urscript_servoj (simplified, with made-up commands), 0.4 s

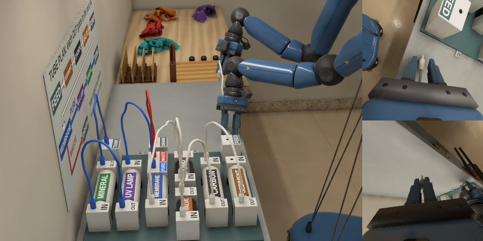R joints 38 10 108 30 -106 -61, 487 -395 114, 41 29 -87, -58 82 0, 13. L joints -41 38 50 -28 -96 -46, 552 -59 32, 21 45 -87, 97 1 23, 29. Torso joints 726. Base. Camera 970 1288 848, -16 -86 -48, -98 20 -3
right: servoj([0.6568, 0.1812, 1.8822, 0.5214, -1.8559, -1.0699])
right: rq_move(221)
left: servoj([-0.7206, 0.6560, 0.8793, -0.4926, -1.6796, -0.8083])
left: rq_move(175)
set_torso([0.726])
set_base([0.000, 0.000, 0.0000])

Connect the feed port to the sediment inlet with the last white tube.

right: servoj([0.6574, 0.1812, 1.8822, 0.5223, -1.8562, -1.0698])
right: rq_move(255)
left: servoj([-0.7207, 0.6579, 0.8762, -0.4927, -1.6786, -0.8075])
left: rq_move(254)
